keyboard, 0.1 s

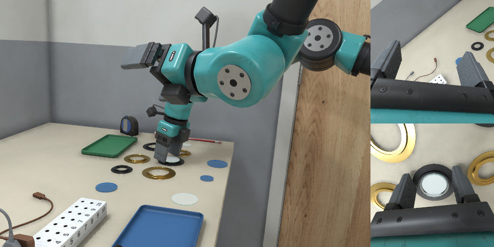R -35 311 935, -18 98 10, 52 1 86, 61. L -58 55 586, -77 13 62, 57 58 59, 94. Camera 333, 1 23 97, 100 -6 0

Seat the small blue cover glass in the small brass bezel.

R> r7 s1
